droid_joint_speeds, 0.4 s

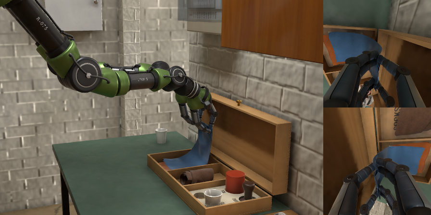R joints -16 30 58 -24 -31 -150, 765 -52 172, 34 4 -94, -94 -1 -34, 0, tips 0 -8 146, 12 6 147, -12 7 148. L joints -18 31 57 -27 -32 -146, 764 42 172, 34 -4 -94, 94 0 34, 0, tips 0 7 146, 12 -5 147, -12 -5 147. Torso joints 772. Base. Camera 91 -1365 586, 35 91 -23, 94 -35 0

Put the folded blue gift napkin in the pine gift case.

[0.01, 0.05, -0.11, -0.04, 0.06, 0.05, 1.00, 0.000, 0.000, 0.000, 0.000, 0.000, 0.000, 0.000, 0.000, 0.000, 0.00, 0.05, -0.11, -0.05, 0.06, 0.06, 1.00, 0.000, 0.000, 0.000, 0.000, 0.000, 0.000, 0.000, 0.000, 0.000, 0.000, 0.000, 0.000, 0.000]
